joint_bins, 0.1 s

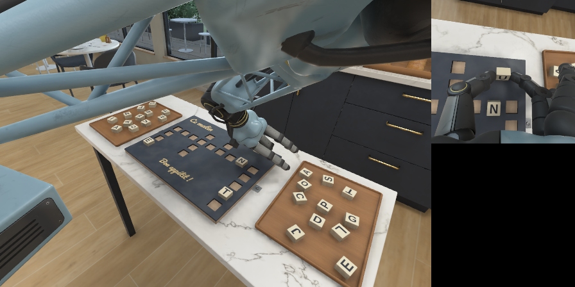R joints 80 68 63 125 49 -50 -5, 651 -332 57, 52 -29 -81, -35 -93 11, 27, tips 0 -26 176, 30 114 165, 0 24 178, -30 115 165. Torso joints 547. Camera 58 -404 485, 76 29 -58, 36 -93 1

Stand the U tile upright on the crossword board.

126 127 130 121 154 128 107 20 128 128 128 128 128 128 128 128 128 128 128 128 128
